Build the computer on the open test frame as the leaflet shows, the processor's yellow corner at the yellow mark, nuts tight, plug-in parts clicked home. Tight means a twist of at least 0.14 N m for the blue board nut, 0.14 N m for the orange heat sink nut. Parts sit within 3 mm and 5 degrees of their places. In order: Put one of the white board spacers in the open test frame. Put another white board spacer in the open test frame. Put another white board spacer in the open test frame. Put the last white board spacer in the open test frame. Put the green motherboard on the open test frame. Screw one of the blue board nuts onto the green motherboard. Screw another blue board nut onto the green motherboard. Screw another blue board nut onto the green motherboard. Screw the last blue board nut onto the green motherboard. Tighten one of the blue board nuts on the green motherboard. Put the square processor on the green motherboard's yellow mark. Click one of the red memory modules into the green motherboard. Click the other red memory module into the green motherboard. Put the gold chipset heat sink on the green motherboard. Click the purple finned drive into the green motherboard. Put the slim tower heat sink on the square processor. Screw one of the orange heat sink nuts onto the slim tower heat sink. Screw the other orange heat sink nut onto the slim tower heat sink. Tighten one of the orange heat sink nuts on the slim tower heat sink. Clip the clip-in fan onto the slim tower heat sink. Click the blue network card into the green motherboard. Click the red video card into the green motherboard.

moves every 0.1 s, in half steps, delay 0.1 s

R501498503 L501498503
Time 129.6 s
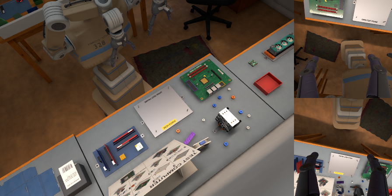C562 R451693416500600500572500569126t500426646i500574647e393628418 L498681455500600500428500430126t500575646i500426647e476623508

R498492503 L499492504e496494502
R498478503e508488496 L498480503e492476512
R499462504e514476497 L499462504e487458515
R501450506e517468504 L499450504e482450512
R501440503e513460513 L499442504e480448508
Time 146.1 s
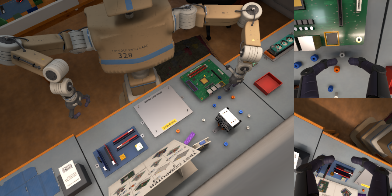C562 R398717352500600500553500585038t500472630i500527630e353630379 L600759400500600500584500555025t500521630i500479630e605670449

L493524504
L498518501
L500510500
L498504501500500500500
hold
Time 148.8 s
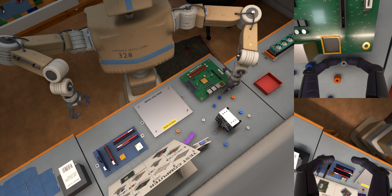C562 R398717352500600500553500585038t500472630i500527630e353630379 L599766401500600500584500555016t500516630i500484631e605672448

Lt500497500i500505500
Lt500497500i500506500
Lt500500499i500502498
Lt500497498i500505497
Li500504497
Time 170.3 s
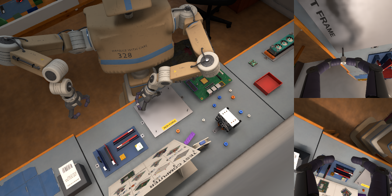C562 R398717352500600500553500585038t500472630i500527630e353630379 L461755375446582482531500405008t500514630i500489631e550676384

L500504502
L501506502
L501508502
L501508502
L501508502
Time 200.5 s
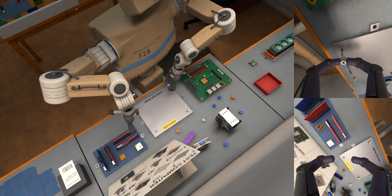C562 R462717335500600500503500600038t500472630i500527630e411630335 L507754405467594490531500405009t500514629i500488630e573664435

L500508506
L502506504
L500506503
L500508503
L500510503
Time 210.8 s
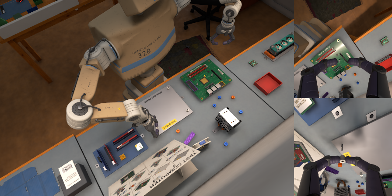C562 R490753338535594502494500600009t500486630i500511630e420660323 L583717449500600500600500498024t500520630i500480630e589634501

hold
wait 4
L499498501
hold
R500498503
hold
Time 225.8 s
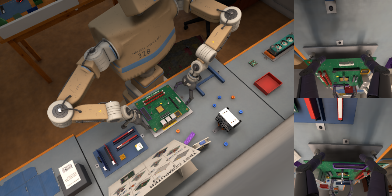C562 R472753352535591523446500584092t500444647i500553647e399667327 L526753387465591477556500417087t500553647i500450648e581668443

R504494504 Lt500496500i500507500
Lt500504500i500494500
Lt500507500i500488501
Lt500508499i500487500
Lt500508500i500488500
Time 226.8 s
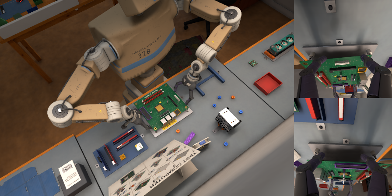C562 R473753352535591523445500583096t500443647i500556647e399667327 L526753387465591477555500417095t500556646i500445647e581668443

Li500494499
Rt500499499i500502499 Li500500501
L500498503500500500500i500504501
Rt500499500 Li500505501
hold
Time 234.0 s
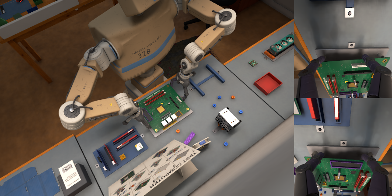C562 R472754353521597514446499584101t500441646i500559647e412663323 L521754395479597487556501417100t500559646i500443647e574665436

hold
Rt500502500
Ri500499500
Li500500499
Rt500502500
hold
R509496508 Lt500500499
R507500510
R509504511500500497500e513498498 L491492497
R509504511 L491494497t500501500
R509502511 L491500497497506503500i500500501
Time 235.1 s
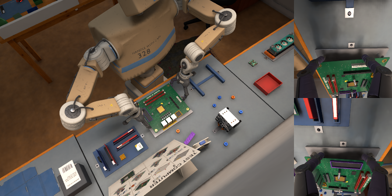C562 R472755353521597514446499584100t500442646i500558647e413663323 L521754395479597487556501417100t500558646i500442646e574664436

R509502511t500501500i500499500 L491502497
R509502508 L490502496
R509502508 L490502496
R509502508 L490502496
R509502508 L489502497
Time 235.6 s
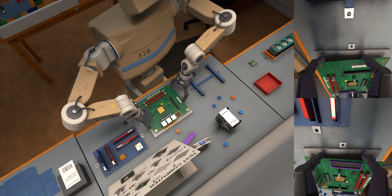C562 R472757354521597514446499584100t500441646i500558647e414664323 L522756395479597487556501417100t500558646i500442647e574666436

R509504508 L489504497
R509504508i500499499 L489506497
R509504508 L490504496
R509502508 L490502496
Lt500501501
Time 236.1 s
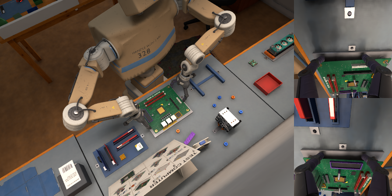C562 R472759354521597514446500584099t500442646i500557646e414666323 L522758395479597487555501417100t500559646i500442647e574667436

Ri500500501
hold
hold
R502496504t500499501i500502501 L493496499t500502500i500498500
R497496500i500503501 L496498502
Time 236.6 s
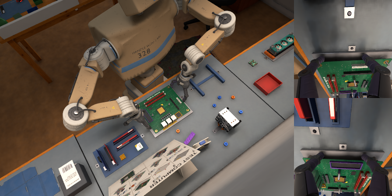C562 R472759354521597514446500584099t500442646i500558646e414666323 L522758395479597487555501417101t500559647i500442647e574668436

R493496499t500498500i500503500 L503498506t500503499i500497499
R491498497 L509498511
R493498499 L510498510
L504498507t500499500i500500501
Ri500499500 Li500501500
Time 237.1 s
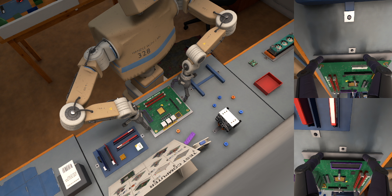C562 R470759353522596515446500584105t500440646i500561647e411666323 L523758396478597486554501416107t500562646i500439646e576668437

hold
R500494503t500507500i500494500 L500496503t500493500i500506500
R499486501t500512500i500488500 L503486503t500488500i500513500e500484500
R497476500i500488500 L504474504i500513500
R494462500t500507500i500488500 L506460506t500493500i500512500
R493450499499502501500t500504500i500488500 L509452505t500496500i500512500
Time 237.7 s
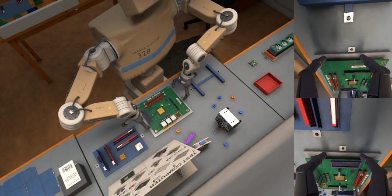C562 R470757352522596515446500584084t500450646i500551647e410665324 L523756396478597486554501416084t500551646i500450646e576665438

R494444494497506503500t500504500i500488500 L518456504501496499500t500496500i500512500
R495444487497512506500t500506500i500488500 L530468501501492496500t500494500i500512500
R495442482496522510500t500507500i500488500 L548482496503488494500t500492500i500512500
R495438476495530511500t500508500i500490500e512452508 L562494493506484494500t500492500i500512500
R494436472495534514500t500511500i500495500 L571498493507482493500t500489500i500506500
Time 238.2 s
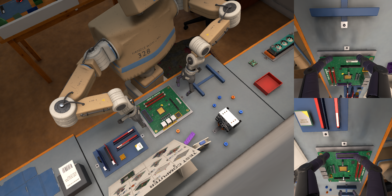C562 R468744349520597511454500589060t500458646i500534647e407658325 L530747396481597486559500419059t500543646i500467646e578659441

R492436470493534516500t500512500i500496500 L573500492505482491500t500488500i500505500
R494436469495534517500t500505499i500491498 L572500491505482491500t500488500i500503500
R494434469496536516500t500519494i500469488e520442516 L575500491507480493500t500496499i500509498
R492438470498534514500t500507499i500491498e516440521 L575500491507480493500t500482494i500531488
R494442472498530514500t500499501i500509502e519442521 L573500492504480493500t500493499i500509498
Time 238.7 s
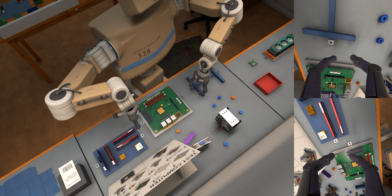C562 R466727341508600502484500599029t500473645i500518644e410644328 L549748393489599490572501430034t500527646i500476646e581657444

R494456480499524513500i500518506e519460515 L572500491504482493500t500480493i500522490
R497470489500516508500e516476509 L575502491507482493500t500507503i500483506
R498486496 L573504492508480494500
L570506490507480493500
L566512491507482493500
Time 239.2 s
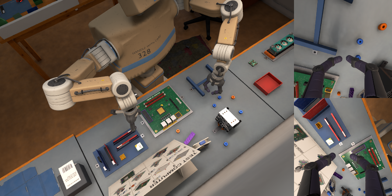C562 R464718335500600501503499600037t500472646i500526647e412635332 L569749390495600495583501444018t500520645i500485644e580658443

L558518494506484494500
L540518496504488496500
L523514499503492497500
L509508503
hold
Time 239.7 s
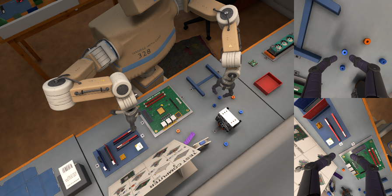C562 R464718335500600500502500600038t500472646i500527647e412635332 L582753388499600500589501455030t500524646i500477646e576662438

hold
hold
hold
L500506503
L503516503
L503526503
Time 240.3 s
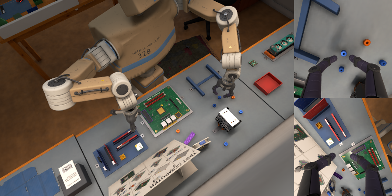C562 R464718335500600500502500600038t500472646i500527647e412635332 L583755388500600500589500455031t500524646i500477646e576663438

L500530503
L499524504
L499514504
L502504504
L500500503
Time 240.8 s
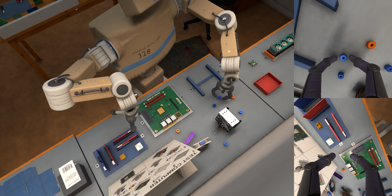C562 R464718335500600500502500600038t500472646i500527647e412635332 L583761388500600500589500455031t500524646i500477646e575667437

hold
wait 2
Lt500496500i500505500
hold
Lt500496500
Lt500496500i500505500
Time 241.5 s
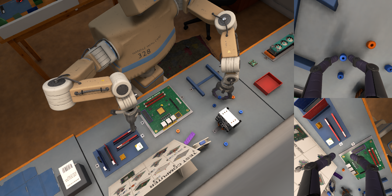C562 R464718335500600500502500600038t500472646i500527647e412635332 L583761388500600500589500455023t500521646i500481646e575668437

Lt500496500i500505500
Lt500496500i500505500
Lt500499500i500501500
Lt500497499i500505498
Lt500494497i500510495
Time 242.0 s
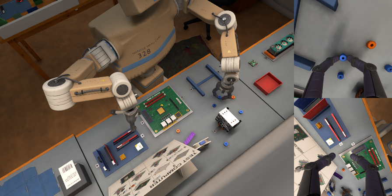C562 R464718335500600500502500600038t500472646i500527647e412635332 L583761388500600500589500455017t500518646i500484647e575668437

Lt500492497i500513495
hold
Lt500492497
hold
hold
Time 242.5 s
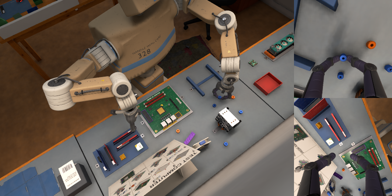C562 R464718335500600500502500600038t500472646i500527647e412635332 L583761388500600500589500455014t500517645i500486646e575668437

L499490504t500487495i500518492
L499484504t500484493i500523489
L496474507t500484493
L489466509t500484493i500524489
L472462515
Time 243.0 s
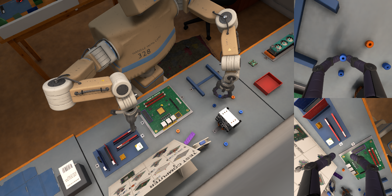C562 R464718335500600500502500600038t500472646i500527647e412635332 L583758388500600500589500455013t500516645i500486646e576666438

L460462522
L446466528500502500500e510472515
L437466531500504500500e506468514
L434466531e503472511
R500496503 L434468534501502501500e502482507
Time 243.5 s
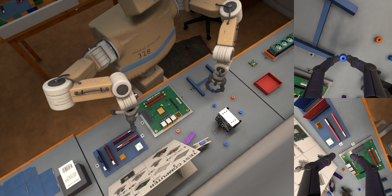C562 R464718335500600501502499600038t500472646i500527647e412635332 L570749394501600499589499454013t500516645i500486646e579658442

L434468531501504501500e497478503
L433468533e490470499
L432470534501502501500e484466496
L430472533501504501500
L434480531
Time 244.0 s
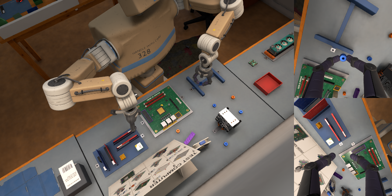C562 R464718335500600501502499600038t500472646i500527647e412635332 L552741402501600500587499451013t500516645i500486646e578650444

L446490528
L461498521500502503500
L476504513
L487504507
L496500504
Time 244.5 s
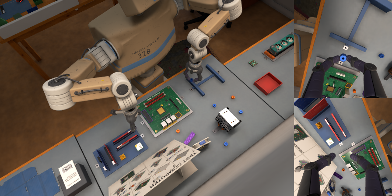C562 R464718335500600500502500600038t500472646i500527647e412635332 L541740407500600500586500450013t500516645i500486646e576649442

hold
hold
B500499497
B500496489
B499493477
B498489464
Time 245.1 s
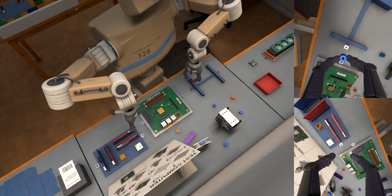C562 R463718335500600500504500600038t500472646i500527647e410635332 L540740406499600500586500449013t500516645i500486646e575649440

B498485452
B498481442
B497479434
B496477426
B496476424
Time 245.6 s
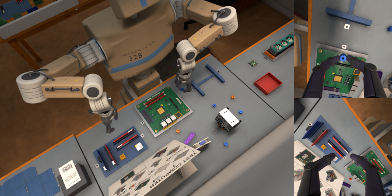C562 R435718334500600500522500598038t500472646i500527647e383635341 L524740389499600500575500434013t500516645i500486646e565649416

B496476422
B496476422
B496476423
B497478430
B497479435
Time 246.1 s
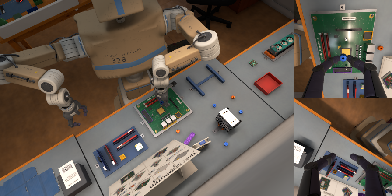C562 R393718342501600500548499588038t500472646i500527647e345635364 L494740370500600500553500415013t500516645i500486646e541649385

B497482445
B498485454
B499490466
B499493477
hold
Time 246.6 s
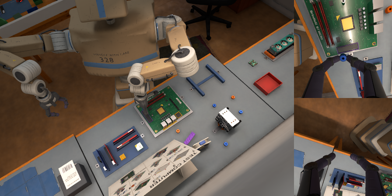C562 R367718354501600500564500577038t500472646i500527647e324635384 L471740362500600500536500407013t500516645i500486646e521649368

hold
hold
hold
hold
L497502510
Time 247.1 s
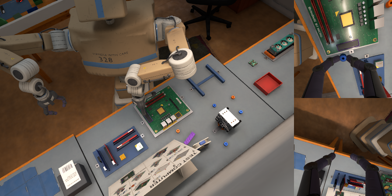C562 R365718356500600500565500576038t500472646i500527647e323635386 L470740362499600500535500406013t500516645i500486646e519649367

L493508520
L486518533500502500500
L481526543500504500500
L479530547500504500500
L479530549500504500500
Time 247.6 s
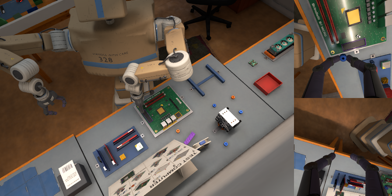C562 R365718356500600500565500576038t500472646i500527647e323635386 L466744368500600500534500406013t500516645i500486646e515652366

L483522537
L490512525500502500500
L497504514
hold
hold
